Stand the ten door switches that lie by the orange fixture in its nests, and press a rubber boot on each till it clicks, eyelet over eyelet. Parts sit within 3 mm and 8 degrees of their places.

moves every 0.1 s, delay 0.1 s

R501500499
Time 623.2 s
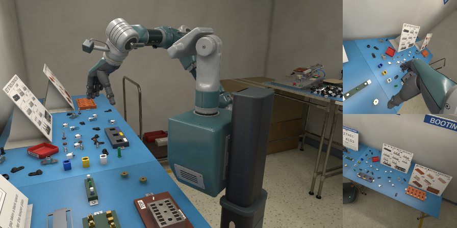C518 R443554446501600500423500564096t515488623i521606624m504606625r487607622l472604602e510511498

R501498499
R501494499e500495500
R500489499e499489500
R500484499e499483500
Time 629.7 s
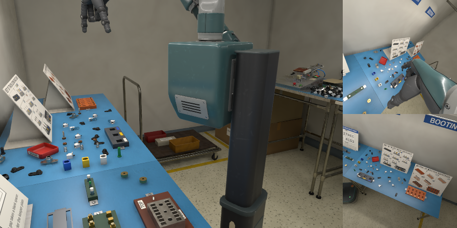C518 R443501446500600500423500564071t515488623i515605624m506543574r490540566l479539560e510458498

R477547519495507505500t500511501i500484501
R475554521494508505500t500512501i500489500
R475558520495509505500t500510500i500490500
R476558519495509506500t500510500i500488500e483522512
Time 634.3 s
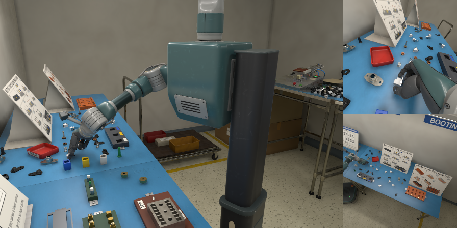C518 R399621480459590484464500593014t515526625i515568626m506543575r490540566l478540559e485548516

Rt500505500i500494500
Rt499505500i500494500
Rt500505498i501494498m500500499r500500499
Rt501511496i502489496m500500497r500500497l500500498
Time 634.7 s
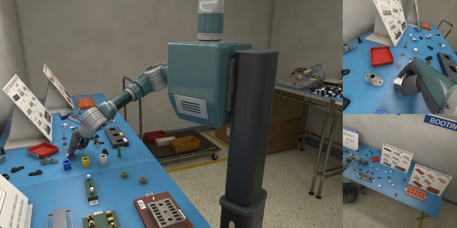C518 R399620480459590484464500593008t515530625i515563626m506543575r490540566l478540559e485548516

R500498499t501515494i502485494l501500497
R501488499i502486495m500500497r500500497
R504477500m500500497r500500497l501501498
R517474502501504499500t502515496i502487496m500500497r500500497l501500498
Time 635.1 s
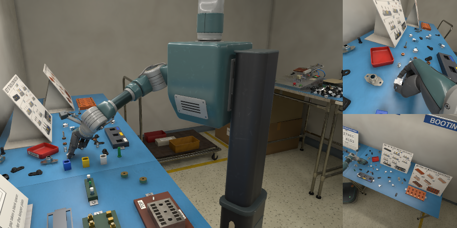C518 R399619480459590484464500593007t515531624i515562625m506544572r490540563l479540557e485547516

R534477504501508497500m500500497r500500497l500500498
R550481506501513495500
R560485509501518493500m500500497r500501497l500500498
R563488509501524490500
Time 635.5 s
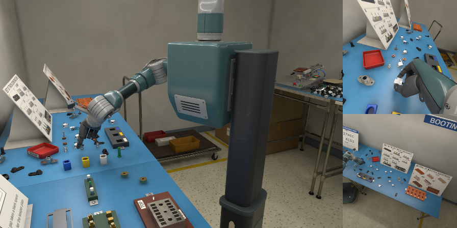C518 R411609482461591489474500597007t515531624i515562625m506544568r490540560l479540554e488541523

R562490509501528486500t501514496m500500497r500501498l500501498e503497504
R554493507499531483500e495484498
R545496506498533481500m500501497r500501498l500501499e490471495
R536498506495534480500e488469491
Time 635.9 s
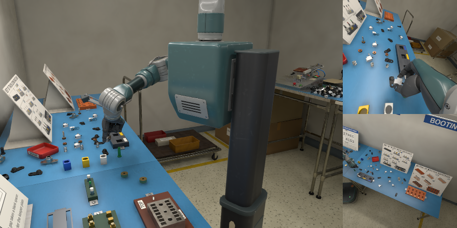C518 R437605487476597502512501599007t515531624i515562625m507544565r490541558l478541552e490538525

R529500505493534480500e492470494
R523501505490533481500r499502499l500501499e494474496
R519503504487533482500e501489502
R516503505485533484500
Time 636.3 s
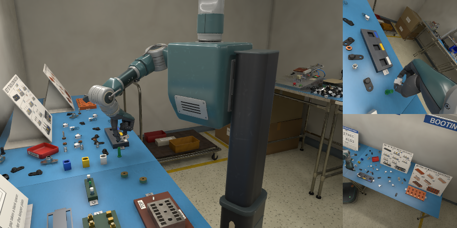C518 R451605489503600497556500583007t515531624i515562625m507545563r490542556l478541551e487526523

R515505505483533486500
R513505506482533488500
R512506505481532490500e523521520
R512507505480531492500e526513521
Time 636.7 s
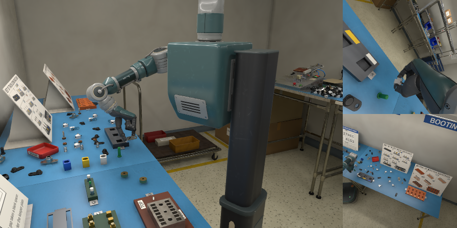C518 R457607491516594469588501547007t515531624i515562625m507545563r490543556l478542551e493532529

R511508504479531495500e532513523
R511509503478532498500
R510509503478532500500
R511510502478531503500
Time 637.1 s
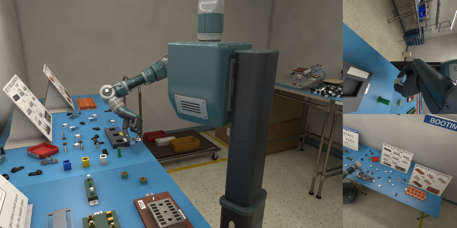C518 R461609492502578438600500503007t515531624i515562625m507545563r490543556l478542551e506538539

R510511501479531505500
R510511500482528506500
R508511499485524507500
R506510499489519507500
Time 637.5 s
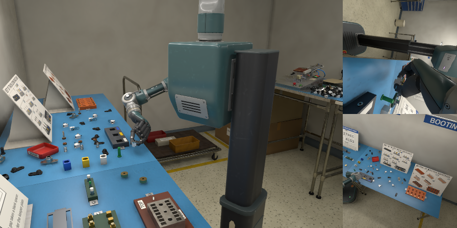C518 R464613493467556424591500459007t515531624i515562625m507545563r490543556l478542551e528549547

R504510499492514505500
R502511499496507503500
R501513498
R500509498
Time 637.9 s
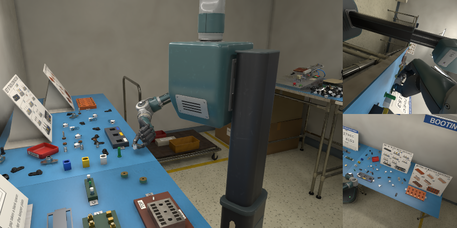C518 R465617493447544427581500441007t515531624i515562625m507545563r490543556l478542551e540555547

hold
hold
hold
R500501499
R500503499
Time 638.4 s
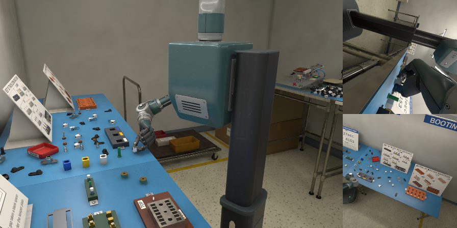C518 R465620493447544427581500441007t515531624i515562625m507545563r490543556l478542551e540557547

R500505498
R501505498
R500504499
hold
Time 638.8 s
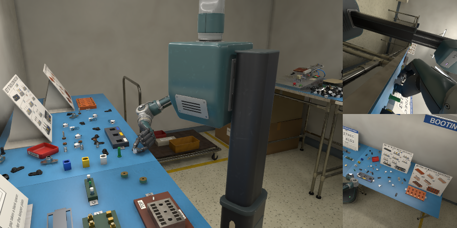C518 R465621492447544427581500442007t515531624i515562625m507545563r490543556l478542551e539558546

R500499499
hold
hold
hold
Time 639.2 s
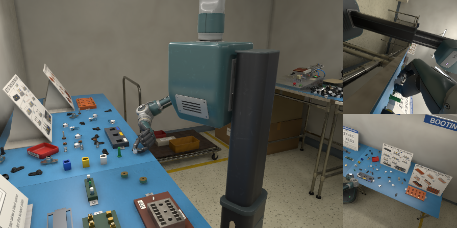C518 R465622493447544427581500441007t515532624i515562626m507545563r490543556l478542551e539558546

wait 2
Rt501508498i501492498
Rt500501500i500499500
Rt500499500i500501500
Rt500499500i500501500
Rt500498500i500502500
Rt500498500i500502500
Rt500495500i500505500m500500502r500499502l500499501
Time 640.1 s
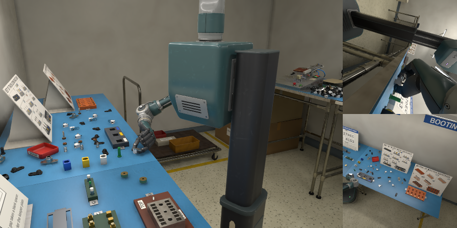C518 R465621493447544427581500441010t514529624i515565626m507545563r490543556l478542551e539558546

Ri500504500m500499507r500498506l501498505
Rm500500506r500499504l500499503
Rm500501505r500497504l501498505
Rt501500500m500501503r500498504l501499504
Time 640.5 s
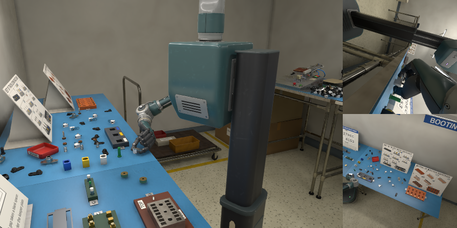C518 R465621493447544427581500441017t514525624i515569626m507544568r490542560l478540554e539558546

Ri500499499l501499504
R503499502m500500502
R509497510r500500502
R512489514504500497500m500500502l500500501
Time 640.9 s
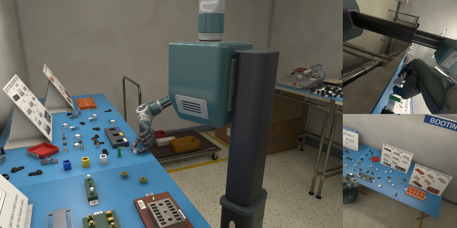C518 R465621493447544427581500441017t515525624i515569625m507545571r490540564l479539559e539558547

R509476511511500492500r500501502
R504473504516496489500m500499501
R498481499515488490500
R494491495514479492500m500499501
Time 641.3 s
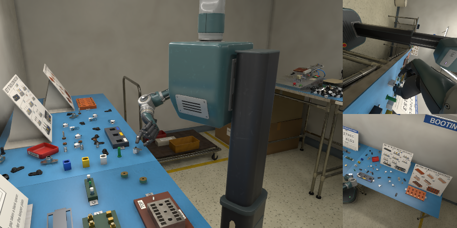C518 R469614498453558433582500443017t515525624i515569625m507545573r490540566l478539560e542549550

R492495494515473493500
R492495493517469493500
R493494492519468495500e446479483
R494495491520468498500e451477481
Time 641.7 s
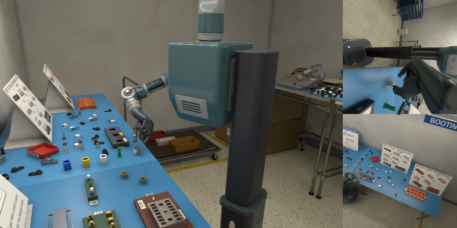C518 R468612497484575436597500476016t515525624i515569625m507544574r490540566l478539560e523543547

R495495491519468500500
R495496491519469502500
R495496491519469504500
R497497490518469506500
